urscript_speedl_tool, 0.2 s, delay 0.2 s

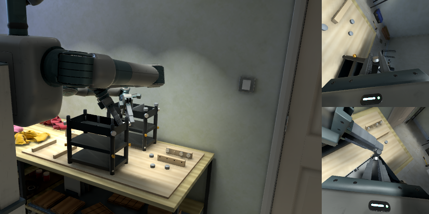R -192 484 1418, 51 86 6, 35 -15 -92, 19. L -135 485 1441, 29 53 -80, 18 -85 -49, 23. Base. Camera 1511, 1 26 97, 100 -5 0

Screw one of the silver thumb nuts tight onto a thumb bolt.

speedl(in_tool([-0.001, -0.003, -0.002, 0.57, 0.00, 0.33]), a=5) # right
rq_move(235) # right
speedl(in_tool([-0.001, -0.001, -0.002, 0.00, 0.00, 0.00]), a=5) # left
rq_move(255) # left
set_base([0.000, 0.000, 0.00])
